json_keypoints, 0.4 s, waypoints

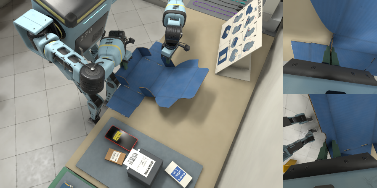R 303 -13 51, 10 0 -99, 99 1 10, 15. L 493 149 62, -3 -1 -100, 2 -100 1, 2. Base. Camera 865 -653 1072, -31 44 -84, 83 55 -2
{"right": {"points": [291.1, -12.8, 170.8, 285.6, -13.1, 49.7, 320.8, -12.8, 53.2]}, "left": {"points": [496.6, 150.2, 181.5, 493.4, 138.0, 61.7, 493.0, 160.3, 61.5]}, "base": [0.0, 0.0, 0.000]}

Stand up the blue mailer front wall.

{"right": {"points": [319.0, -12.9, 177.4, 311.8, -12.4, 57.2, 332.3, -12.4, 57.7]}, "left": {"points": [417.0, 148.0, 172.0, 464.1, 137.9, 61.6, 464.1, 157.9, 61.6]}, "base": [0.5, 0.7, 0.000]}
